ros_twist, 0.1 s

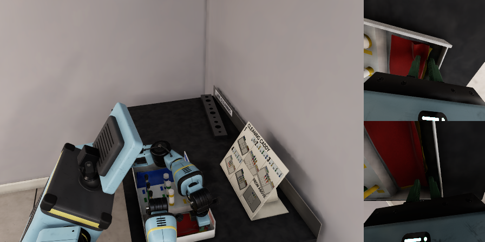R 376 -31 52, -4 20 -98, 18 -96 -20, 22. L 556 3 52, 2 21 -98, 19 -96 -20, 22. Base. Camera 433 -1006 1216, 4 85 -53, 100 -6 -2

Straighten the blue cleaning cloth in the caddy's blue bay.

right_twist: {linear: {x: 0.000, y: -0.004, z: 0.071}, angular: {x: -0.19, y: -0.02, z: 0.00}}
right_gripper: {position: 0.022}
left_twist: {linear: {x: -0.002, y: -0.004, z: 0.071}, angular: {x: -0.19, y: -0.02, z: -0.04}}
left_gripper: {position: 0.022}
cmd_vel: {linear: {x: 0.000, y: 0.000}, angular: {z: 0.00}}
